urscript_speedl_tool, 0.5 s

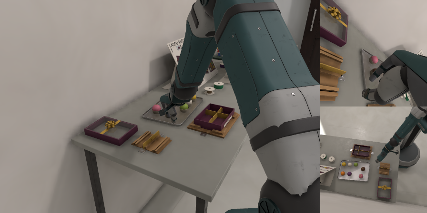R 28 458 837, 13 96 26, -44 -18 88, 11, tips 15 28 124, 15 65 126, 7 44 74. Base. Camera 548, -1 44 90, 100 3 0

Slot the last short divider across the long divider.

speedl(in_tool([0.131, -0.005, -0.026, -0.16, -0.31, -0.60]), a=5)
rq_move(224)
set_thumb([0.000, 0.000, 0.000])
set_index([0.000, 0.000, 0.000])
set_middle([0.000, 0.000, 0.000])
set_base([0.000, 0.000, 0.000])
